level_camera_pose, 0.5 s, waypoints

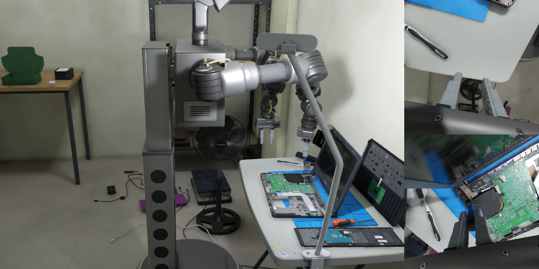R 453 676 1534, -1 100 0, -31 0 -95, 11. L 308 688 1702, 0 100 0, -100 0 -8, 33. Base. Camera 803, 0 36 93, 100 -1 0
R613669634499600500469500405011 L577672675500600500400500492033 B500500500

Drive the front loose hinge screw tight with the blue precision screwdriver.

R613669633500600501403500476000
